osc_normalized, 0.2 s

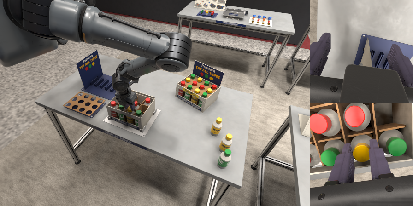R 296 -213 130, 24 6 -97, 26 -97 1, 27. L 576 392 284, 7 0 -100, 32 -95 2, 94. Base. Camera -164 -766 826, 56 46 -68, 64 -77 1

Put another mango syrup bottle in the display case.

[-0.002, 0.004, -0.016, 0.000, 0.000, 0.000, 1.00, 0.000, 0.000, 0.000, 0.000, 0.000, 0.000, -1.00, 0.000, 0.000, 0.000]
